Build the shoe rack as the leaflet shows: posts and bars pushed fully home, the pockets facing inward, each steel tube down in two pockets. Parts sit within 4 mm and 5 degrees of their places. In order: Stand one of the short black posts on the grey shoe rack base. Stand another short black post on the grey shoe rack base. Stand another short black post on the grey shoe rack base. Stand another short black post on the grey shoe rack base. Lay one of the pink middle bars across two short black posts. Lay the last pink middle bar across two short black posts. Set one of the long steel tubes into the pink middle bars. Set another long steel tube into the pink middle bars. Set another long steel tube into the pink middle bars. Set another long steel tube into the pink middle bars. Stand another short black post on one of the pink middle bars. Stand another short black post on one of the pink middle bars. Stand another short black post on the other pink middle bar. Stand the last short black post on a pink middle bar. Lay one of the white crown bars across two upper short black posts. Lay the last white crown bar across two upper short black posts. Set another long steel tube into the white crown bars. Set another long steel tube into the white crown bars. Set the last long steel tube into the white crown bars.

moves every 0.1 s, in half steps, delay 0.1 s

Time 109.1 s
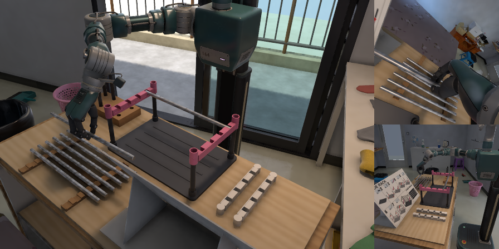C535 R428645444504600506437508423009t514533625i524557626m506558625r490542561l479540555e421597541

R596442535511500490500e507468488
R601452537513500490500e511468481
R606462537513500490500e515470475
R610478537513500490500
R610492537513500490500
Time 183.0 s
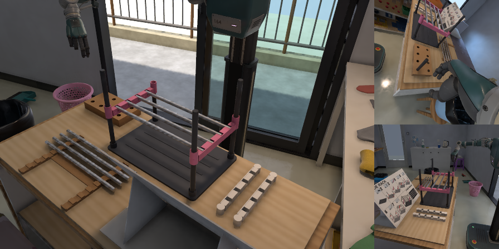C535 R389634573500600500538500407037t515521625i524573625m506573625r490540566l478539559e438577647

B500451500
B499453500
B499456500
B499458500
B500462499
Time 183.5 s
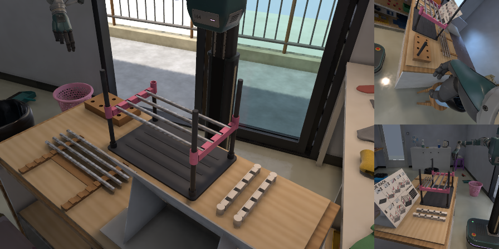C535 R370635588500600500538500407037t515521625i524573625m506573625r490540566l478539559e419577662

B499465499
B499469500
B499473500
B500478500
B500483500
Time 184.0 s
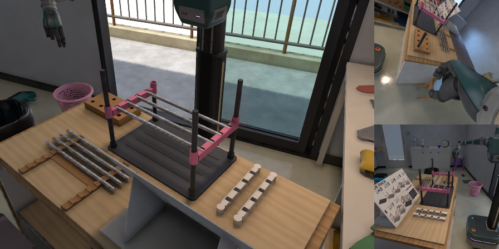C535 R357634599500600500538500407037t515521625i524573625m506573625r490540566l478539559e405577673

B500488500
B500493500
hold
hold
hold
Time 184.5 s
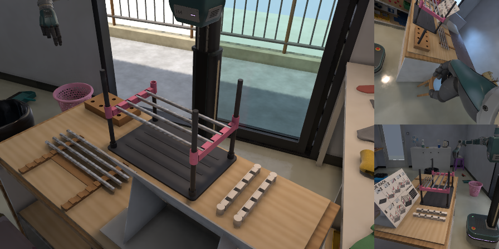C535 R353634603500600500538500407037t515521625i524573625m506573625r490540566l478539559e401577677

hold
hold
hold
hold
hold
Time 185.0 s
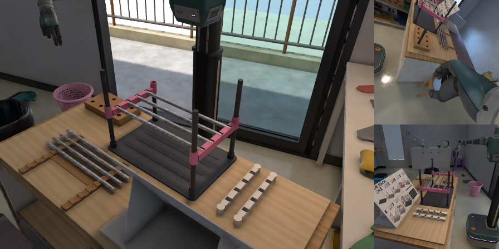C535 R353634603500600500538500407037t515521625i524573625m506573625r490540566l478539559e401577676

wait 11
R503498501
hold
hold
R505498497
R516498477
R529498453
R542498430500508500500
R551496415500516500500
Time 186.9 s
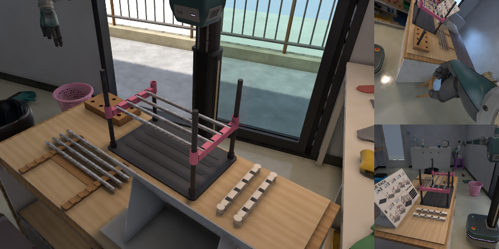C535 R355634598500600500538500407037t515521625i524573625m506573625r490540566l478539559e400578675

R560494410500522500500
R565490412498528501500
R572490418498534501500
R574490423498538501500
R579494432500540500500
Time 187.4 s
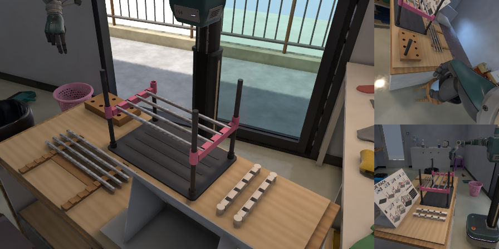C535 R369633576500600501518501402037t515521625i524573625m506573625r490540566l478539559e399580672

R585496440500540500500
R591502449500540500500
R594506456500540500500
R591512464500534500500
R584516472500528500500e487516468
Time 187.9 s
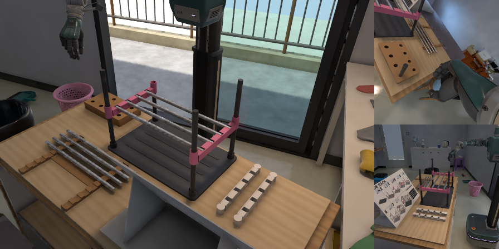C535 R390633561500600501483501401037t515521625i524573625m506573625r490540566l478539559e396583667

R576518478499524498500
R568518481500520500500
R560518487500514500500
R549514491500510500500
R532510494
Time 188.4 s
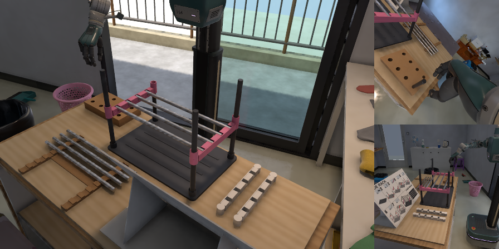C535 R408638555500600500464500407037t515521625i524573625m506573625r490540566l478539559e393588658

R518504496500502500500
R508502498
R504500500
hold
hold
R502514495501502502500t500506500i500495500m500495500
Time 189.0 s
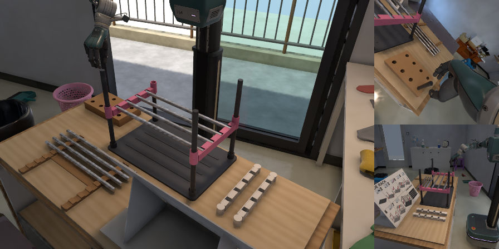C535 R412639554500600500462500408037t515521625i524573625m506573625r490540566l478539559e393590655

R502528490
R503540492500502500500t500506500i500495500m500495500
R503542496t500505500i500494500m500495500
R504536500t500505500i500495500m500495500
R503526501t500505500i500494500m500495500
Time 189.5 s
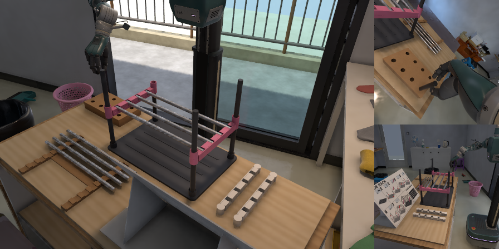C535 R412648553500600500461500408021t515529625i524565626m506565625r490540566l478539559e393594654

R503514501t500505500i500494500m500495500
Rt500505500i500494500m500495500
Rt500505500i500494500m500495500
Rt500500499i500494500m500500499
Rt500503499i500498499m500498499
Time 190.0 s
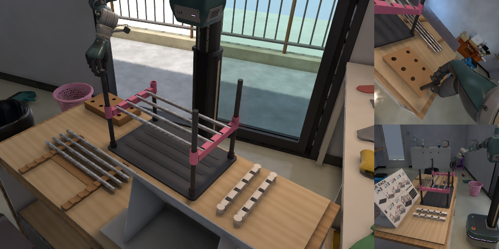C535 R412650553500600500461500408010t515534625i524557626m506559626r490540566l478539559e393595654

Rt500506498m500497499r500500499l501500499
Rr500500498
R502496499r500500497l500500498
R502480499i499498500
R504462498
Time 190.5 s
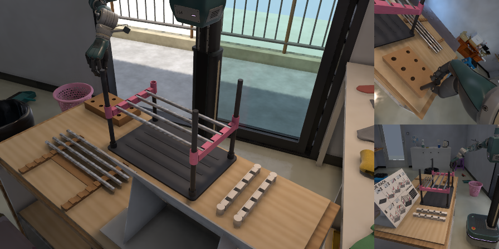C535 R412650553500600500461500408009t515534625i524557625m507560626r490540564l479539557e393595654

R505450497
R512450492500496500500
R529446473500492500500e490492465
R550444452501490502500e484498432
R566442438501490502500
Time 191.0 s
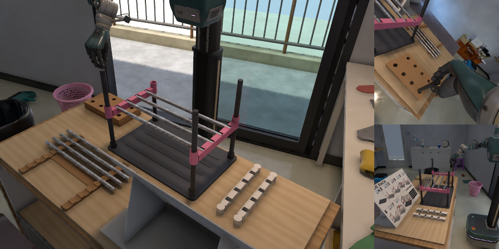C535 R415637550500600500464500407009t515534625i524557626m507560626r490540563l478539557e392593651

R574440437500490500500
R581440442500488500500
R586440449500488500500
R592442457500484500500
R595442462500484500500e511478400
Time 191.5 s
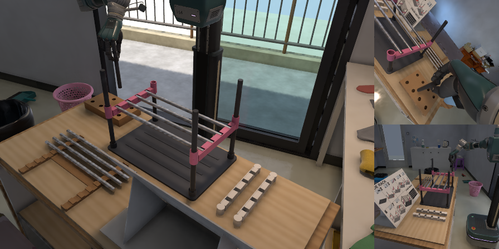C535 R435623534499600500473500404009t515534625i524557626m507560626r490540563l478539557e390593624

R595442462500484500500
R591442458500486500500
R587442455500488500500
R581444456
R565456465
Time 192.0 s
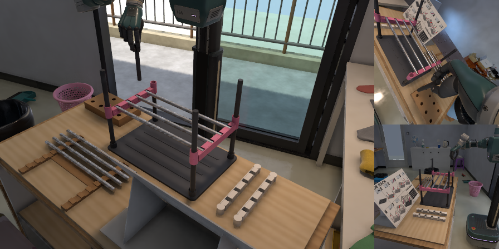C535 R457608524499600500485500401009t515534625i524557626m507560626r490540563l478539557e396587596

R546468476
R527480487
R514488493
R507496497
hold
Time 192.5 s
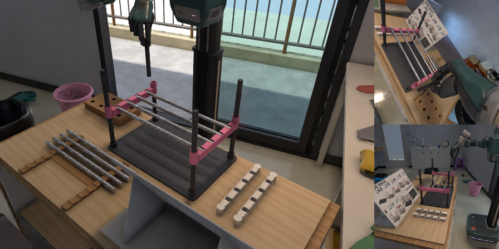C535 R465602519499600500485500401009t515534625i524557626m507560626r490540563l478539557e402581584

R504500500
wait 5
R503502501
hold
hold
R504498500
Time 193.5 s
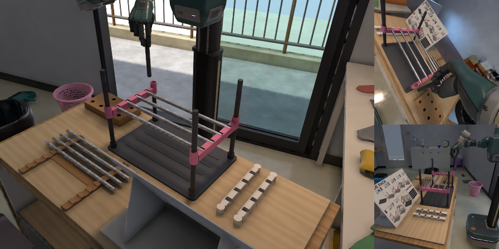C535 R466602519500600500485500401009t515534625i524557626m507560626r490540563l478539557e402582584

hold
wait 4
R514504487
R524508476
R526512475
R518512483
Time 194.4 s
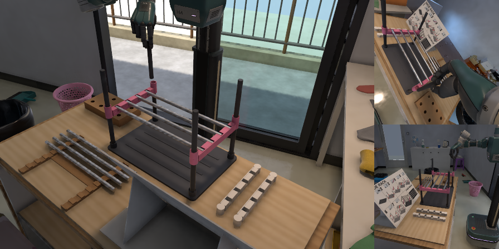C535 R468603515500600500486500401009t515534625i524557626m507560626r490540563l478539557e404582581

R508512494
R504512498
R504514503
R504516505
R505520506
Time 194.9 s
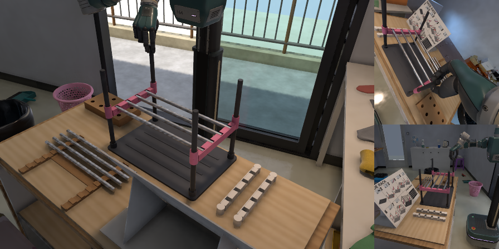C535 R470607514499600500485500401009t515534625i524557626m507560626r490540563l478539557e406583579

R506522508
R505518506
R504512505
hold
hold
